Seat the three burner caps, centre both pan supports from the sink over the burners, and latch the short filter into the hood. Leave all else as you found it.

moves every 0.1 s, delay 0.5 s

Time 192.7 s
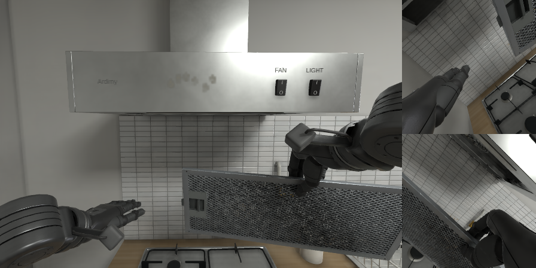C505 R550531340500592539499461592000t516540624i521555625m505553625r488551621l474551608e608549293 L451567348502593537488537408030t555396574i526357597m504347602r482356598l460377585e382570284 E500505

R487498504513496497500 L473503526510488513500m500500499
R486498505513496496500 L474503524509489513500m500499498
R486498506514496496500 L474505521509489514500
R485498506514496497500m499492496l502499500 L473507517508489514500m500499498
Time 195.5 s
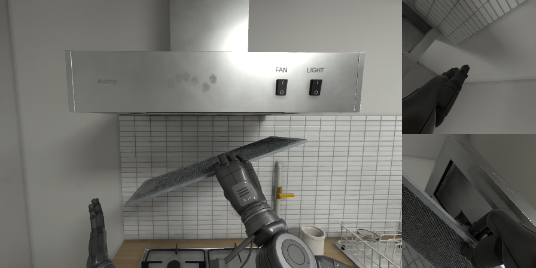C505 R512527362490492599455411488000t516540624i521554625m504553625r488551621l474552608e601578298 L404582374403476505480565427029t556396574i527357597m504347602r482355597l460377585e398586295 E500505

R501498499501500500500 L532491489501490518500e515515500
L535491489501491518500e515515500
L538490488501492517500e515516499
L540490488501492517500e514511501
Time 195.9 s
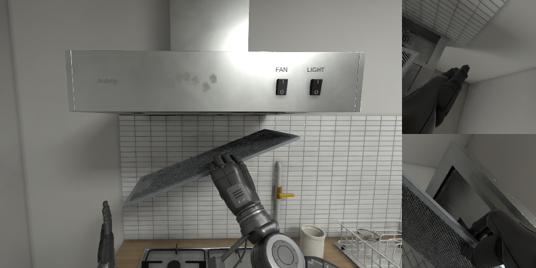C505 R509526364487484598454414480000t516540624i521554625m504553625r488551621l474552608e599581299 L412579370412454491476560424029t556396574i527357597m504347602r482355597l460377585e404594296 E500505

L537490489501493516500
R500498498 L532491491501494514500
L524492492501495510500
L518494494501496508500
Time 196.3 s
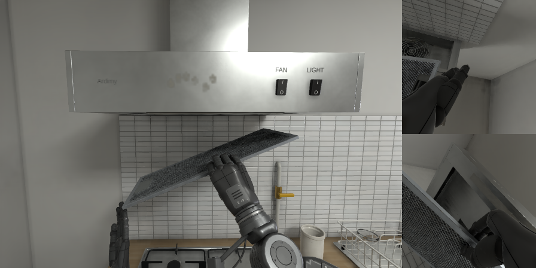C505 R509526364486483598453414478000t516540624i521554625m504553625r488551621l474552608e599581299 L426576366428434480472555421029t556396574i527357597m504347602r482355597l460377585e409600296 E500505

L510496496
L504498498501499502500
hold
hold
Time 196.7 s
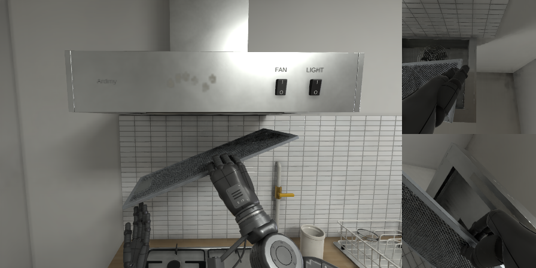C505 R509526364486483598453414479000t516540624i521554625m504553625r488551621l474552608e599581299 L442572361447420472469549419029t556396574i527357597m504347602r482355597l460377585e413603296 E500505

hold
hold
R500498498
R500497498
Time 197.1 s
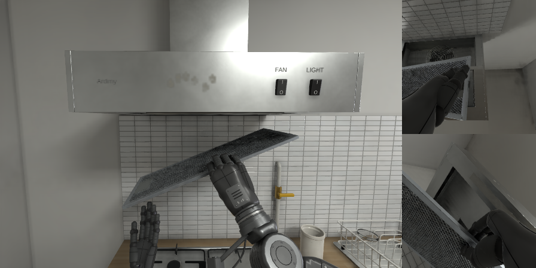C505 R509526364486483598453414478000t516540624i521554625m504553625r488551621l474552608e599581299 L447570360454417470468548418029t556396574i527357597m504347602r482355597l460377585e415602297 E500505

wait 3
R500495499500501500500 L498490498
R500491499500502500500 L497482498
R500488499500503499500 L496477498
R500488499499503499500 L496478498
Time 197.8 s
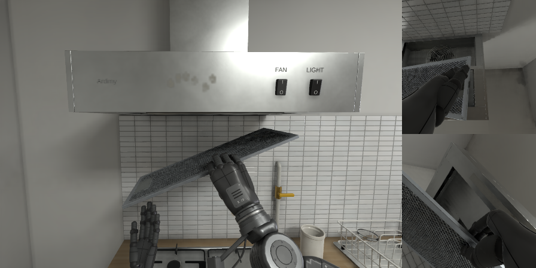C505 R509526364486483598453414478000t516540624i521554625m504553625r488551621l474552608e599581299 L447571360454417469468548418029t556396574i527357597m504347602r482355597l460377585e415602297 E500505

R500488499499503499500e498484504 L496477498
R500489499499503500500e500486503 L497477498
R501488499499504500500e499488503 L497477498
R501489500499503499500e497491503 L497478498
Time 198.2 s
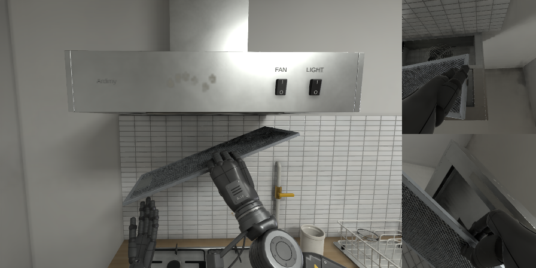C505 R509524364488483598453414480000t516540624i521554625m504553625r488551621l474552608e598580299 L446566360454417469468548418029t556396574i527357597m504347602r482355597l460377585e413601297 E500505

R501490499 L497481499
R501493499 L498483499
R502492498 L499483498
R502494498 L500484498e497491502
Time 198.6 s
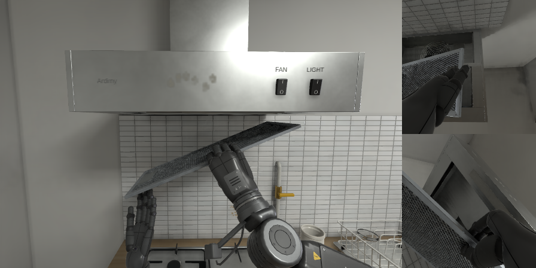C505 R510520364492486599451414484000t516540624i521554625m504553625r488551621l474552608e598574301 L445557360454417469468548418029t556396574i527357597m504347602r482355597l460377585e410597298 E500505

R502494498 L503487499
R501495499t500539478l499502501 L505488499500499500500
R501496499
L502496498500500500500
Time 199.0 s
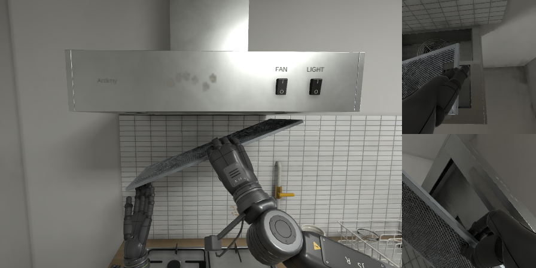C505 R510517365494487599450415486000t516540624i521555625m504553625r488551621l474552608e598571302 L444550360454417469468548418029t556396574i527357597m504347602r482355597l460377585e408594298 E500505

R500499498 L500499498
Lr499500500
hold
hold
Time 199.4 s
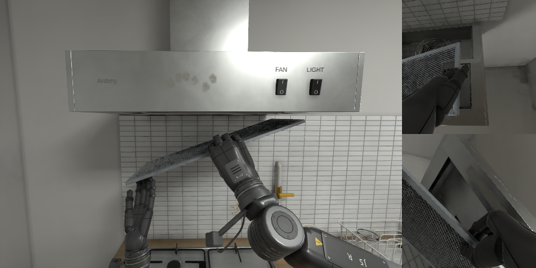C505 R511515365494487599450414486000t516540624i521555625m504553625r488550621l474552608e598570302 L445545360454417469469547418029t556396574i527357597m504346602r483355597l460377585e407591299 E500505

hold
Lr499501501
hold
R500499498
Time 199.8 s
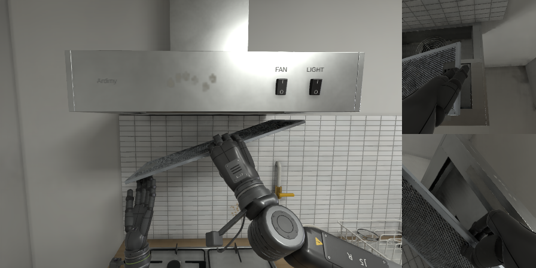C505 R511515365494487599450414486000t516540624i521555625m504553625r488550621l473554609e598570301 L445545360454417470469547418029t556396574i527357597m504347602r483355597l460377585e407591299 E500505

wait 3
R501498498502500499500 L501497498502499500500
R502497496504499499500 L502497498504499500500
R503497495506499499500 L503496498505499500500
R503496496505499499500 L503496498505499500500
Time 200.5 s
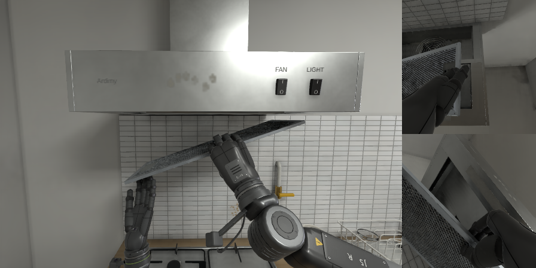C505 R511515364494487599450414486000t516540624i521555625m504553625r488550621l473554609e598570301 L445545360454417470469547418029t556396574i527357597m504347602r482355598l460377585e407591299 E500505

R502494497503499500500 L502494499503499500500
R501493498 L501493498r500499500
R499493498501500500500 L500492498
R499492498 L499493498
R499494500 L499495501r500499499
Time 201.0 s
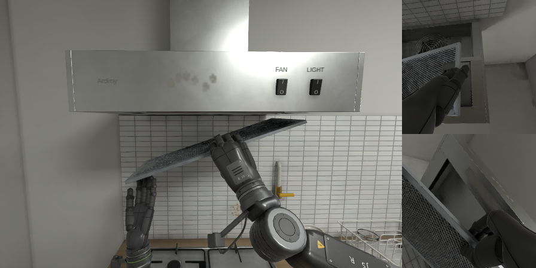C505 R511515364493483598450416481000t516540624i521555625m504553625r488550621l473554609e599571301 L446544359455418466470550419029t556396574i527357597m504347602r482356598l460377585e409591300 E500505

R500497502 L500497503r500500499
R500499504 L500498504r501500500
R500499504 L500498503
R500496502499501500500 L500496501498500500500r500501501
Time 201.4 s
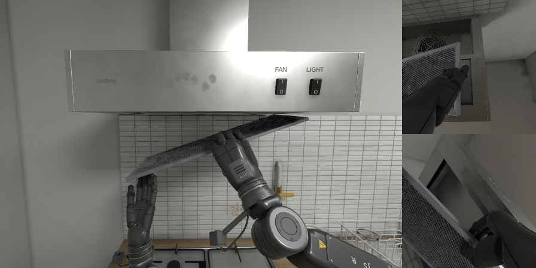C505 R512512363493480598450416479000t516540624i521555625m504553625r488550621l473554609e599571301 L446542359455419463470552420029t556396574i527357597m504347602r482354597l460377585e409590301 E500505

R499493499497501499500 L500494498497501500500r500500499
R499491497496501499500 L499493496496502499500
R499492497496501499500 L499493496496502499500r500501501
R500494497 L500495496
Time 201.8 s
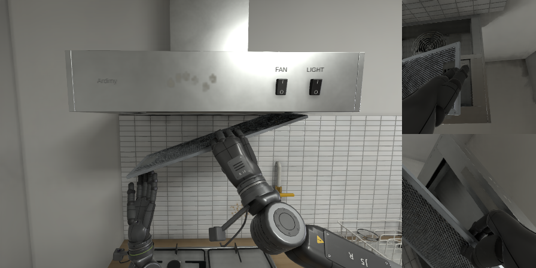C505 R512511365493480598450416479000t516540624i521555625m504553625r488550621l473554609e598571301 L446541361455419463470552420029t556396574i527357597m504347602r482354597l460377585e410590301 E500505

R501497496 L501497496499500500500
R504499496500500500500e505497497 L503498497
R505498498 L504497498r500501501
R505495498 L505495498
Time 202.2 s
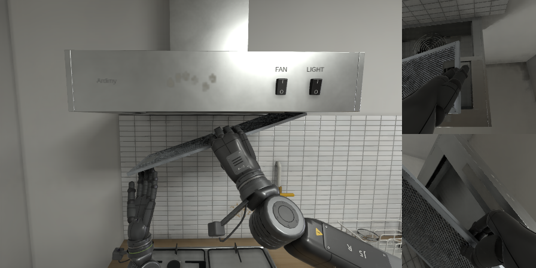C505 R511510365494484599450415483000t516540624i521555625m504553625r488550621l473554609e598568302 L446540361454417467469549419029t556396574i527357597m504347602r483354596l460377585e409589301 E500505

R505494499 L504493498
R504494498500500501500 L503492498500500501500
R503495498 L503493499
R504496499 L504494499501500501500
